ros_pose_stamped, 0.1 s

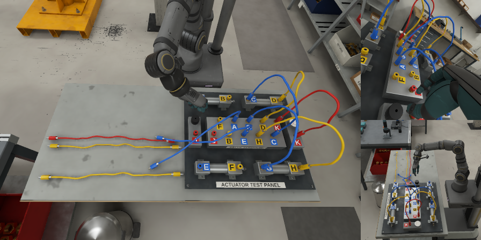R 453 10 972, -9 13 -99, 50 86 7, 12, tips 13 22 104, 13 57 105, 6 37 62. Base. Camera 755 -71 1482, -45 4 -89, -2 100 5
pose: {position: {x: 0.4528, y: 0.0098, z: 0.9723}, orientation: {x: -0.255, y: -0.964, z: -0.052, w: 0.059}}
gripper: {position: 0.0125}
thumb: {thumb_x: 0.0126, thumb_y: 0.0218, thumb_z: 0.1045}
index: {index_x: 0.0129, index_y: 0.0571, index_z: 0.1050}
middle: {middle_x: 0.0056, middle_y: 0.0365, middle_z: 0.0625}
base: {forward: 0.0000, left: 0.0000, turn_left: 0.000}

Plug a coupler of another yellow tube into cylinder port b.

pose: {position: {x: 0.4743, y: -0.0338, z: 0.9563}, orientation: {x: -0.357, y: -0.921, z: -0.091, w: 0.130}}
gripper: {position: 0.0126}
thumb: {thumb_x: 0.0126, thumb_y: 0.0219, thumb_z: 0.1045}
index: {index_x: 0.0130, index_y: 0.0573, index_z: 0.1050}
middle: {middle_x: 0.0055, middle_y: 0.0366, middle_z: 0.0622}
base: {forward: 0.0000, left: 0.0002, turn_left: 0.000}
